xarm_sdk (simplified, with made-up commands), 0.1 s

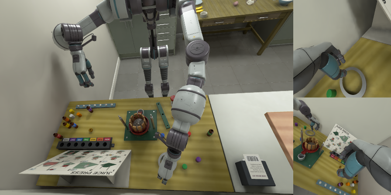R 539 -351 360, 3 0 -100, 100 0 3, 41, tips 21 27 153, 34 89 154, 9 88 155. L 970 50 66, 0 0 -100, -94 34 0, 26, tips 21 -34 154, 34 -81 155, 9 -81 155. Base. Camera 1045 53 899, -55 -12 -82, -2 99 -13
right.set_servo_cartesian([538.8, -351.2, 360.1, 178.5, -0.1, 90.0])
right.set_gripper_position(290)
right.move_thumb(21.1, 27.5, 153.3)
right.move_index(33.5, 88.7, 154.5)
right.move_middle(9.2, 88.4, 154.7)
left.set_servo_cartesian([970.5, 50.4, 65.9, -179.8, 0.0, -110.1])
left.set_gripper_position(188)
left.move_thumb(21.3, -34.5, 153.6)
left.move_index(33.5, -81.1, 154.5)
left.move_middle(9.0, -81.2, 154.6)
base.move(0.0, 0.0, 0.0)

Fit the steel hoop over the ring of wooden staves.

right.set_servo_cartesian([539.0, -351.2, 359.5, 178.6, -0.1, 90.0])
right.move_thumb(20.9, 27.7, 153.3)
right.move_index(33.4, 88.5, 154.8)
right.move_middle(9.1, 88.6, 154.8)
left.set_servo_cartesian([970.8, 49.5, 57.9, -179.8, 0.0, -110.1])
left.move_thumb(21.5, -34.5, 153.6)
left.move_index(33.5, -80.6, 154.7)
left.move_middle(9.0, -81.7, 155.0)
base.move(0.0, -0.1, 0.0)
